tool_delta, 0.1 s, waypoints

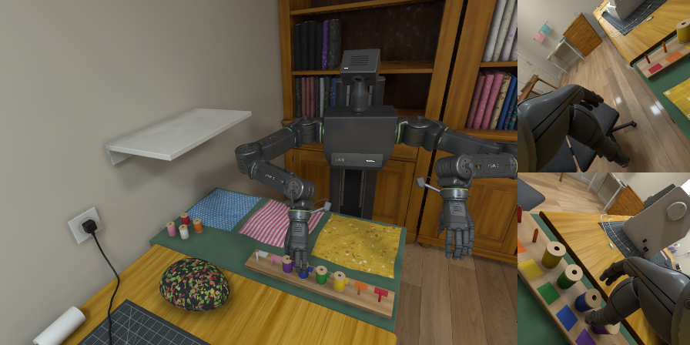R 73 593 598, 0 100 0, -24 0 -97, 55, tips 13 5 105, 20 72 106, 5 73 106, -9 34 55, -18 33 50. L 455 549 586, 0 100 0, 28 0 96, 81, tips 13 10 103, 18 -89 104, 3 -90 105, -11 -90 102, -24 -88 86. Base. Camera 673, -4 45 89, 100 9 0

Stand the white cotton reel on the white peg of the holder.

R474492479500500500501t500500500i500500500m501500500r500500500l500500500 L500500500500500500500 B500500501
